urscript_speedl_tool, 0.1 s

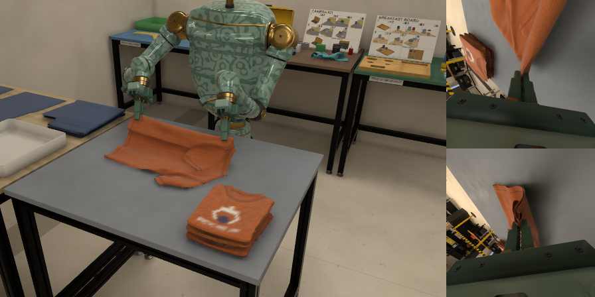R -304 584 1382, -1 75 -66, 34 62 71, 4. L 23 587 1230, -1 75 -66, 32 62 71, 4. Base. Camera 686, 1 45 89, 100 -3 0

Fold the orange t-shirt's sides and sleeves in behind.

speedl(in_tool([0.000, 0.130, -0.004, -0.15, 0.00, 0.00]), a=5) # right
rq_move(247) # right
speedl(in_tool([-0.004, 0.128, 0.001, -0.09, 0.03, 0.01]), a=5) # left
rq_move(255) # left
set_base([0.000, 0.000, 0.00])
